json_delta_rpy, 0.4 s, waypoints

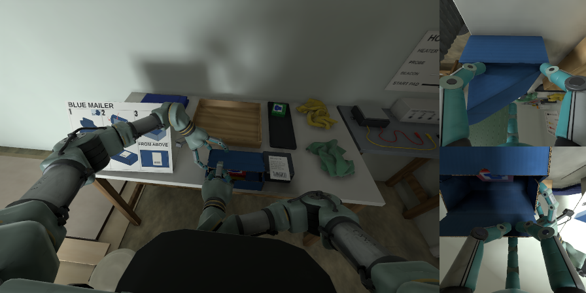R 462 46 169, 96 0 -28, 14 87 48, 11, tips 0 -12 147, 12 7 146, -12 8 146. L 579 89 102, -1 -57 -82, 86 42 -30, 104, tips 0 60 147, 52 -29 147, -52 -30 147. Base. Head 6 48. Camera 102 11 691, 66 7 -75, 11 -99 0

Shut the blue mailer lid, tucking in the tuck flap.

{"right": {"position": {"x": 0.6, "y": -0.1, "z": -0.3}, "grip": 0.00, "thumb": {"thumb_x": 0.0, "thumb_y": 7.2, "thumb_z": 0.3}, "index": {"index_x": -6.1, "index_y": -4.2, "index_z": 0.1}, "middle": {"middle_x": 1.3, "middle_y": -1.7, "middle_z": 0.2}}, "left": {"position": {"x": -0.1, "y": -2.9, "z": -6.6}, "rotation": {"roll": -0.7, "pitch": -0.6, "yaw": 0.0}, "grip": 0.72, "thumb": {"thumb_x": 0.0, "thumb_y": 0.7, "thumb_z": 0.1}, "index": {"index_x": -1.0, "index_y": 3.0, "index_z": 1.0}, "middle": {"middle_x": 0.0, "middle_y": 0.1, "middle_z": 0.0}}, "base": {"forward": 0.0, "left": 0.1, "turn_left": 0.0}, "head": {"pan": -0.2, "tilt": 0.0}}
